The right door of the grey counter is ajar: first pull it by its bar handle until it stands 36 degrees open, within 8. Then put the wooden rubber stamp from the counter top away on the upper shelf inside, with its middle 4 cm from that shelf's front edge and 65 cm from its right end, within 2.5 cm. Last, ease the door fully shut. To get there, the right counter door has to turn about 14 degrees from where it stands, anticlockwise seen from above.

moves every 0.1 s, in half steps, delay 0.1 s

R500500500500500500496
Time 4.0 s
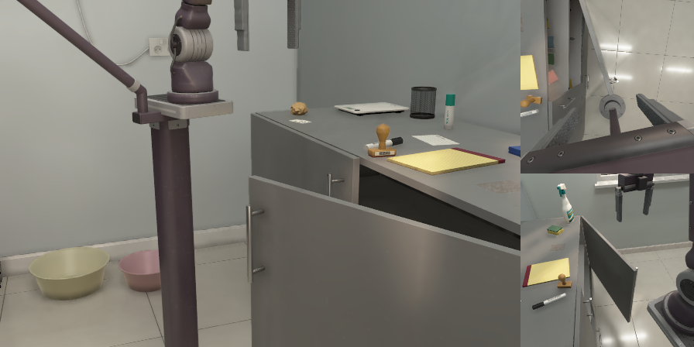C515 R505511522500600500421500439110e476431576

R497508497500494500500
R492522493498486499486
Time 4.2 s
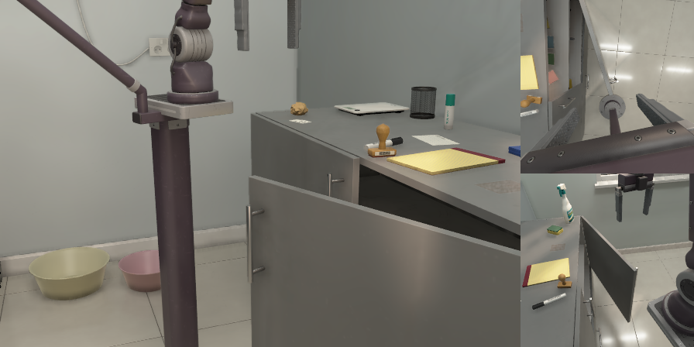C515 R505511522500600500421500439110e476431576

R483544488497470497500
R476564483494456494489
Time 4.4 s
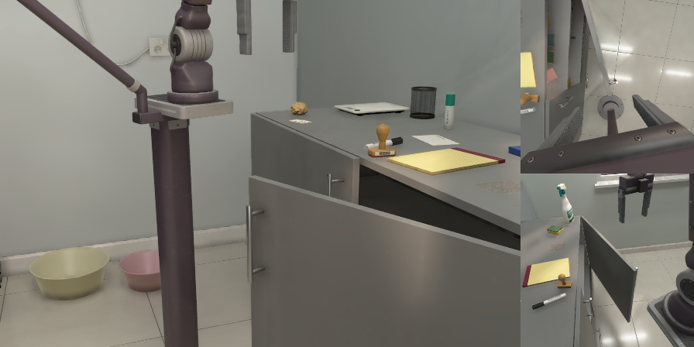C515 R504514521500600499425500434096e476431575

R472580477494444492500
R469586474494440492489
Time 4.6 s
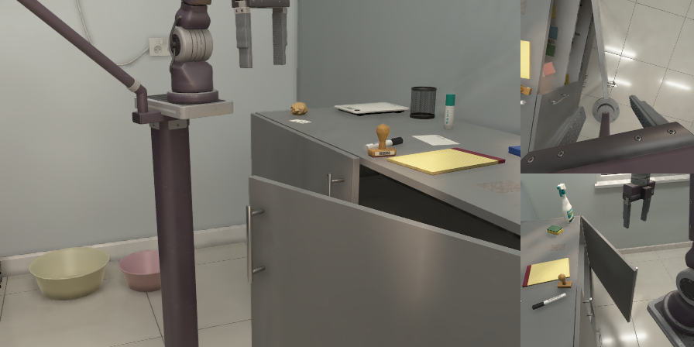C515 R502521520503600498437500423085e476432574

R467590474494436492500
R466592475493436489490
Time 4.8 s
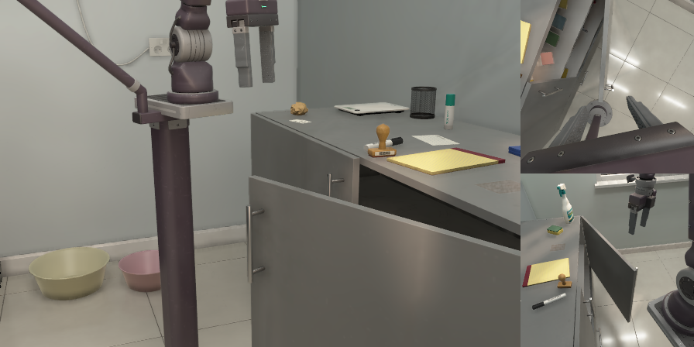C515 R499530517506600498454501411074e475433571

R468592476495436490500
R467590478498436489489
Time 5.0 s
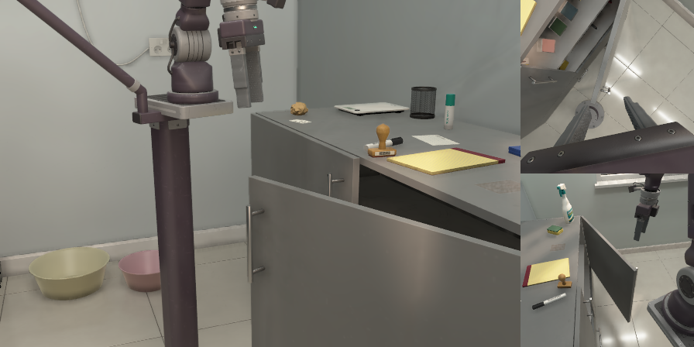C515 R495539515511599498474501403064e474435565

R466592477498434489500
R466590477500436489492
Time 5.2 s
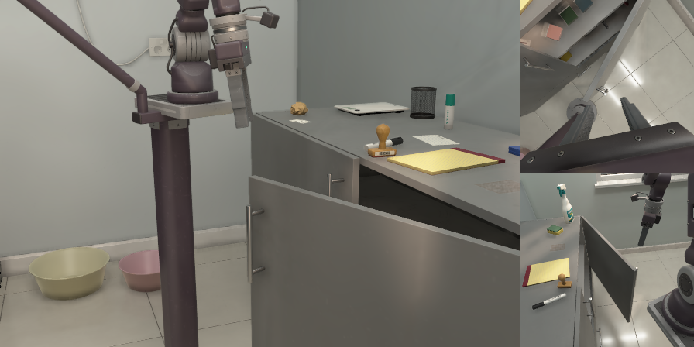C515 R492548512515599500496501400053e472438558

R471594481500436489500
R479600488501438490500
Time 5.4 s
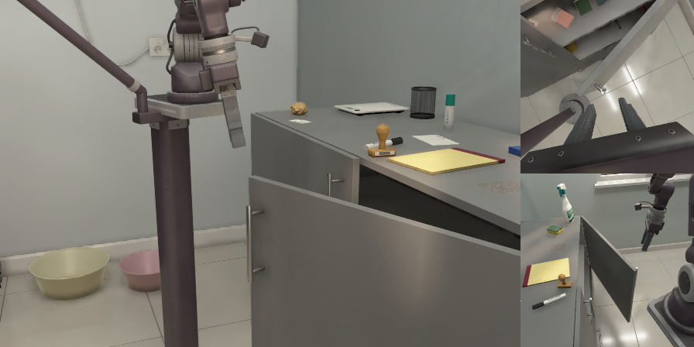C515 R489557510518598504517501402045e468442549

R492604499501442490500
R506606508503450492500
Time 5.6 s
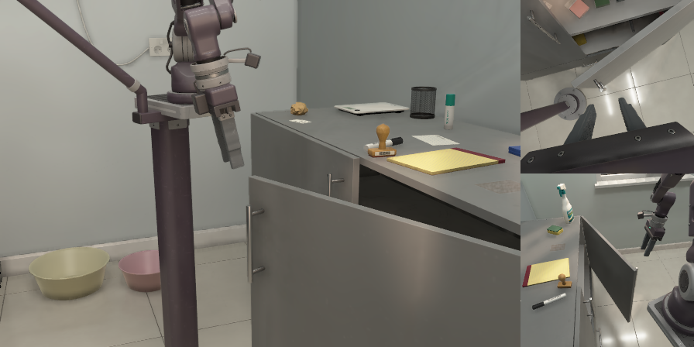C515 R487567509520598509537501407045e464449541

R512590515502460494500
R514564515501474496500
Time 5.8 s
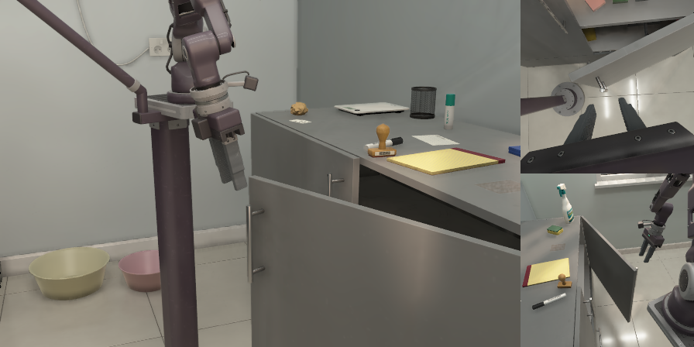C515 R488577510521597514552501415045e462457533

R509536510499484497500
R505516504
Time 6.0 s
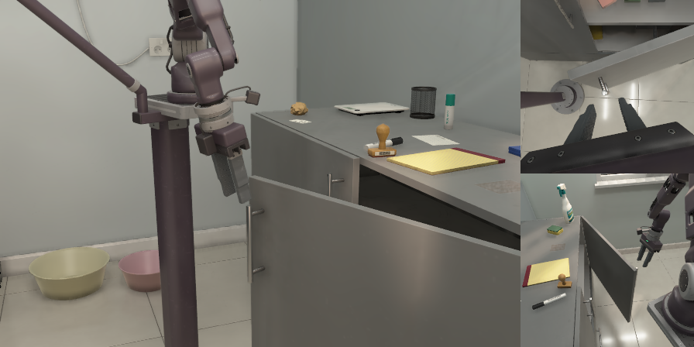C515 R489583512521596516559500419045e463463529

hold
hold
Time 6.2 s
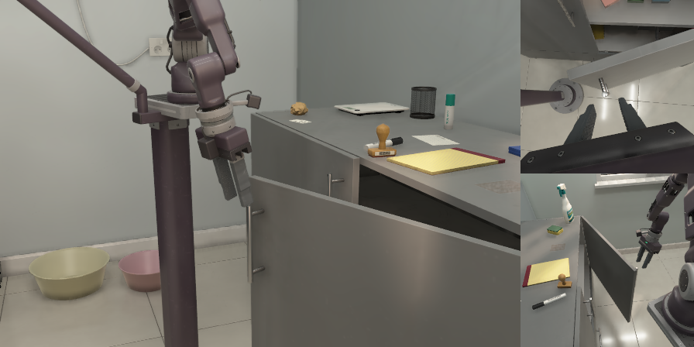C515 R490584512521597516560500420045e463464528

R500502500
R503514503
R510530508
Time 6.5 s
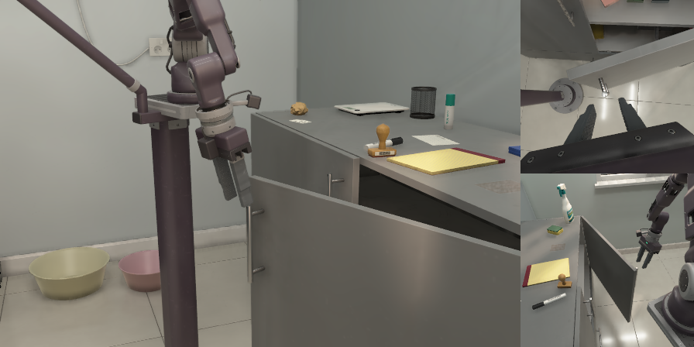C515 R490584512521597515560500420045e463464528

R517550512
R520564516
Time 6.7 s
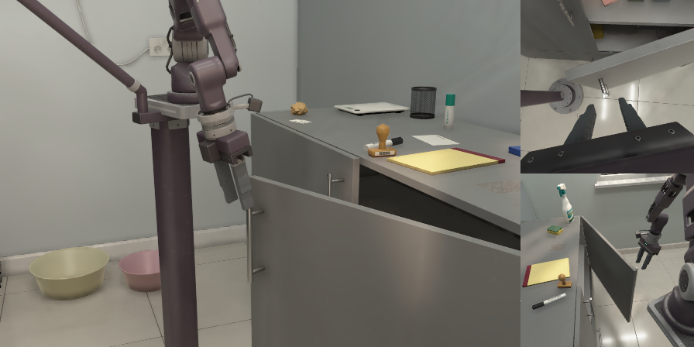C515 R490586513521597516560500420045e464466527

R520568516
R516562514
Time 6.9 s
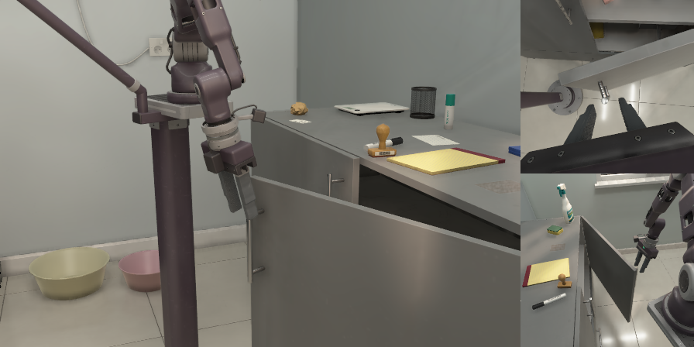C515 R492593514521597516560500420045e467470524

R511548510
R508534507
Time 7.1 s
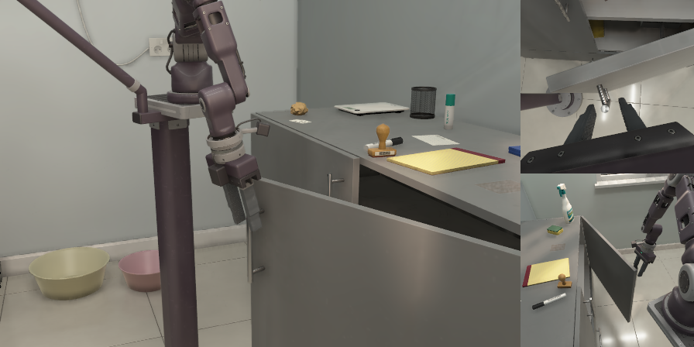C515 R494599516521597516560500420045e470475522

R505518504
hold
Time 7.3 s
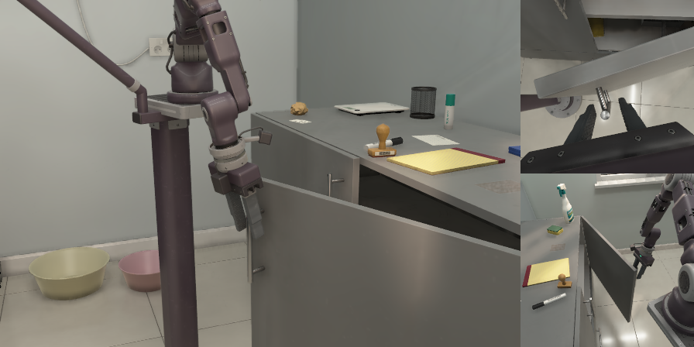C515 R495603516521597516560500420045e471478521

hold
R500500500500500500460
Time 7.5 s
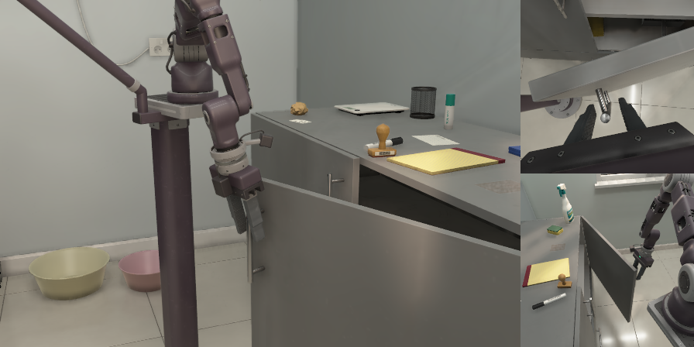C515 R495603517521597516560500420045e472479521

R500500500500500500460
R500500500500500500460
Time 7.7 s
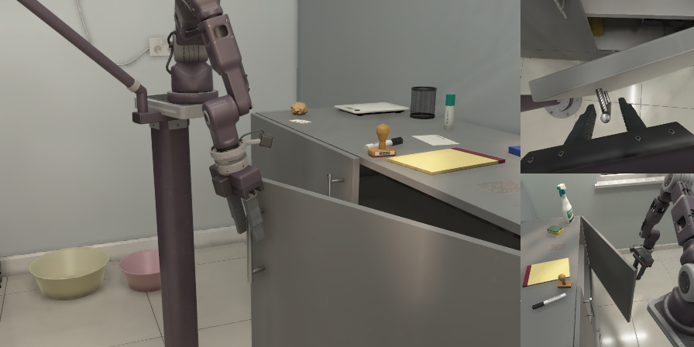C515 R495604517521597516560500420044e472479521

hold
R500500500500500500478
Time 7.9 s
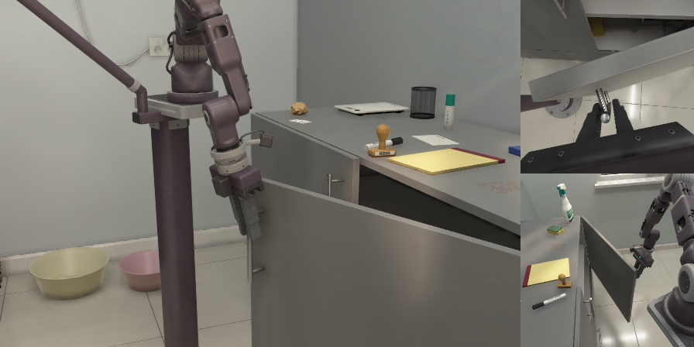C515 R495603517521597515560500420013e472479521

hold
R500500500500500500500
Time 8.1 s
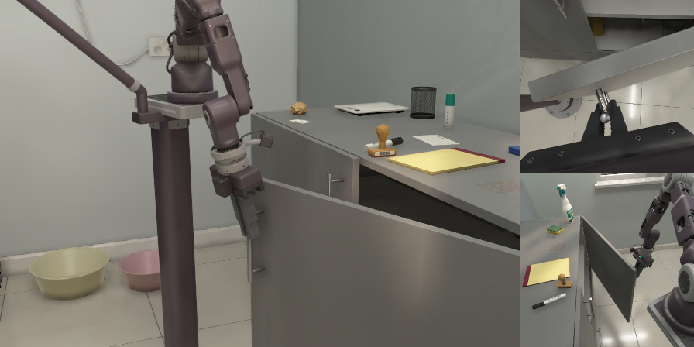C515 R495603517521597516560500420012e472479521

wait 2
R491500490500498500500
R481500481500496500500
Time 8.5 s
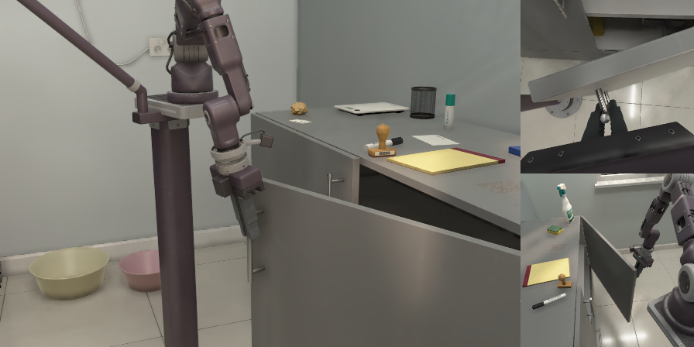C515 R495603517521597516560500420012e472479521

R469500468500494500500
R461500459500492500500
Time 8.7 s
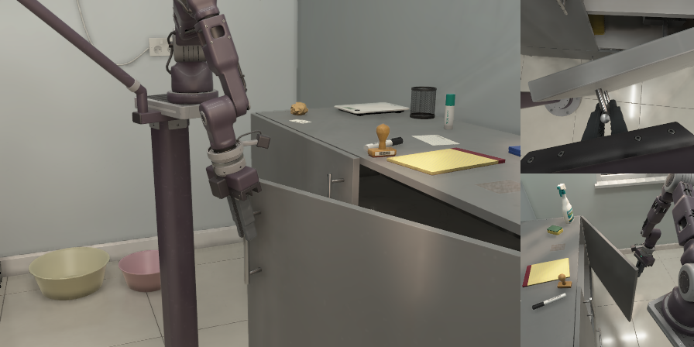C515 R493603514520597516562500421012e470479520

R451500447500490500500
R446500437500488500500
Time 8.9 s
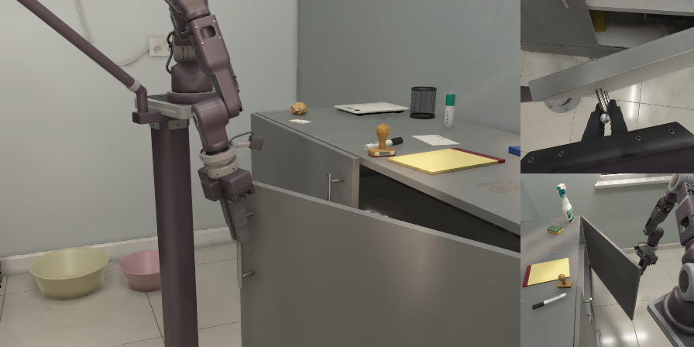C515 R489603510520596517564500423012e466480519

R444500431499486502500
R444500430499486502500
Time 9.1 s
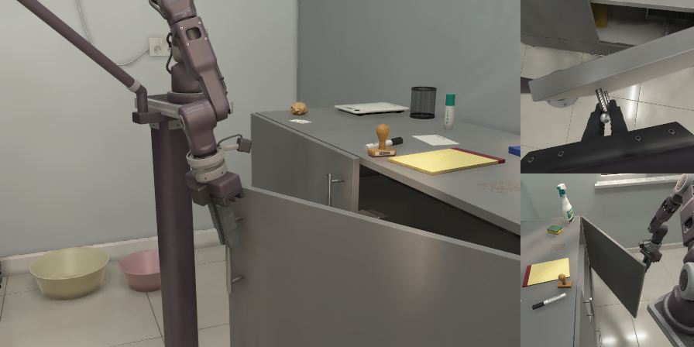C515 R484603504520596518568500427012e461483518

R447500428499486502500
R450500432497488501500
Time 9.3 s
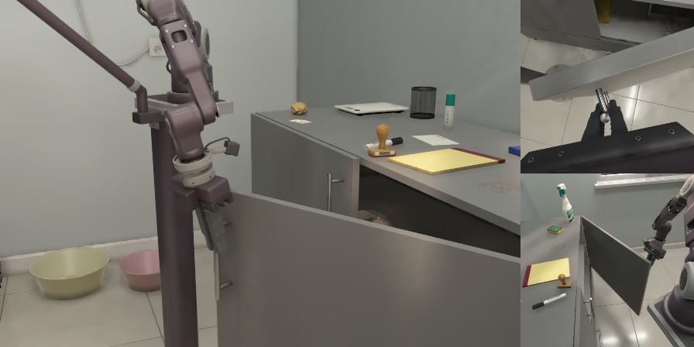C515 R478603497519596519572500430012e455486517

R458500439497490501500
R465500448497492501500
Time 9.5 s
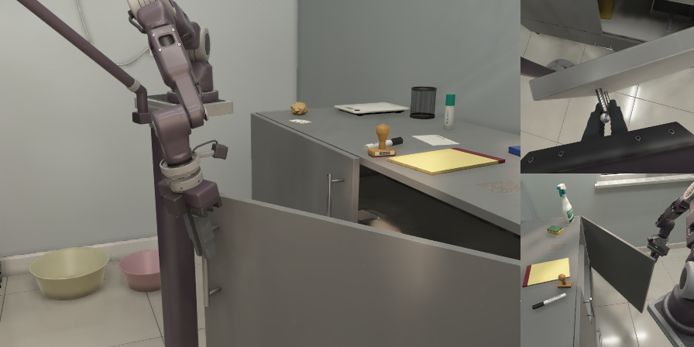C515 R474603491518596520574500433012e451490516

R472500458497492501500
R480500467497494503500
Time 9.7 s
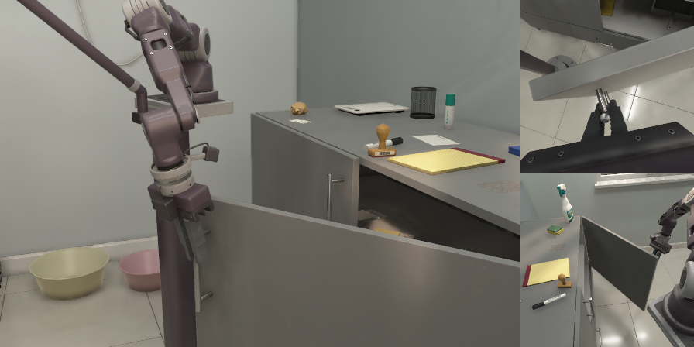C515 R471603486518596521576500435012e449494515

hold
R496500492
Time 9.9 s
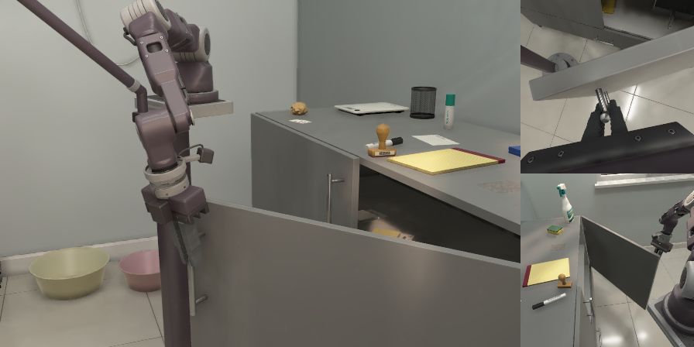C515 R469603483517596521578500437012e449497515

hold
hold
